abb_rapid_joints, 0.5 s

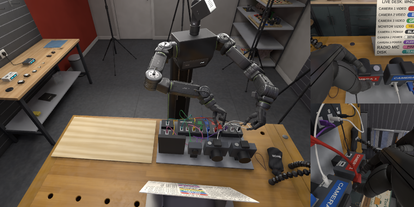R joints 85 36 -101 106 25 -46 13, 601 -54 179, 70 -24 -67, 32 95 0, 7, tips 13 25 104, 13 52 105, 5 38 52, -8 36 47, -18 36 43. L joints 66 22 -52 67 69 -60 42, 677 49 220, -13 -61 -78, -99 6 12, 8, tips 12 -24 104, 13 -54 105, 6 -36 62, -8 -33 56, -18 -32 50. Torso joints 845. Base. Camera 1112 -538 925, -72 17 -68, 26 97 -4
T_ROB_R: MoveAbsJ [84.8,35.9,-101.2,106.5,24.9,-46.1,13.4], vmax, fine, tool0;
T_ROB_R: g_MoveTo 7.1;
T_ROB_R: Set_thumb [12.8,25.3,104.2];
T_ROB_R: Set_index [13.3,52.0,105.2];
T_ROB_R: Set_middle [5.4,38.0,52.3];
T_ROB_R: Set_ring [-8.4,35.9,46.7];
T_ROB_R: Set_little [-18.5,35.5,42.8];
T_ROB_L: MoveAbsJ [66.1,22.1,-51.8,66.7,69.1,-60.3,42.4], vmax, fine, tool0;
T_ROB_L: g_MoveTo 8.2;
T_ROB_L: Set_thumb [12.5,-24.4,104.4];
T_ROB_L: Set_index [12.9,-54.3,105.4];
T_ROB_L: Set_middle [5.6,-36.1,62.4];
T_ROB_L: Set_ring [-8.2,-33.4,55.6];
T_ROB_L: Set_little [-17.5,-32.5,49.9];
Set_torso [845.3];
Set_base [0.0,0.0,0.0];

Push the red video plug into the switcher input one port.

T_ROB_R: MoveAbsJ [84.4,32.7,-101.5,104.7,22.3,-48.4,16.4], vmax, fine, tool0;
T_ROB_R: g_MoveTo 0.0;
T_ROB_R: Set_thumb [16.8,44.3,98.2];
T_ROB_R: Set_index [16.1,33.4,97.7];
T_ROB_R: Set_middle [5.4,38.1,52.3];
T_ROB_R: Set_ring [-8.5,36.0,46.4];
T_ROB_R: Set_little [-18.2,35.6,43.0];
T_ROB_L: MoveAbsJ [68.3,19.1,-52.4,61.6,67.0,-59.9,44.2], vmax, fine, tool0;
T_ROB_L: g_MoveTo 8.1;
T_ROB_L: Set_thumb [12.6,-23.6,104.2];
T_ROB_L: Set_index [12.8,-54.1,105.4];
T_ROB_L: Set_middle [5.6,-36.1,62.6];
T_ROB_L: Set_ring [-8.2,-33.5,54.9];
T_ROB_L: Set_little [-17.3,-32.4,50.0];
